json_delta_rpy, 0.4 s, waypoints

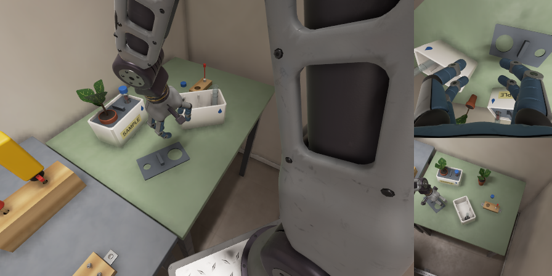R 740 109 127, 27 -21 -94, -33 89 -30, 60, tips 18 -38 147, 18 38 147, -18 38 147, -18 -38 146. Base. Camera 300 163 539, 62 -23 -75, -34 -94 0

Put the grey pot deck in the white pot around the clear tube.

{"arm": {"position": {"x": -11.3, "y": 23.0, "z": -14.9}, "rotation": {"roll": -9.5, "pitch": 12.2, "yaw": 21.0}, "grip": 0.48, "thumb": {"thumb_x": 0.0, "thumb_y": -0.2, "thumb_z": 0.0}, "index": {"index_x": 0.0, "index_y": 0.3, "index_z": 0.0}, "middle": {"middle_x": 0.0, "middle_y": 0.4, "middle_z": 0.0}, "ring": {"ring_x": 0.0, "ring_y": -0.3, "ring_z": 0.0}}}
